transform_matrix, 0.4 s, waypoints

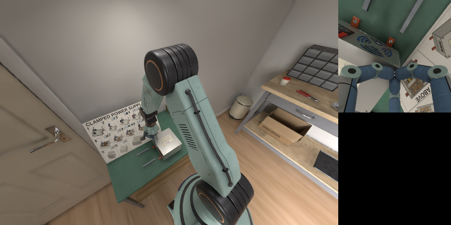R 428 25 92, -1 0 -100, 100 0 -1, 4, tips 0 -10 132, 8 5 132, -9 5 132. Base. Camera 34 165 769, 56 -39 -73, -57 -82 0
matrix: 0.003 1.000 -0.007 0.428 1.000 -0.003 0.005 0.025 0.005 -0.007 -1.000 0.092; gripper: 0.004; thumb: 0.000 -0.010 0.132; index: 0.008 0.005 0.132; middle: -0.009 0.005 0.132
base: 0.000 0.000 0.000

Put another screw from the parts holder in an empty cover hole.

matrix: 0.005 1.000 -0.007 0.428 1.000 -0.005 0.000 0.025 0.000 -0.007 -1.000 0.091; gripper: 0.015; thumb: 0.000 -0.015 0.132; index: 0.013 0.007 0.133; middle: -0.013 0.008 0.133
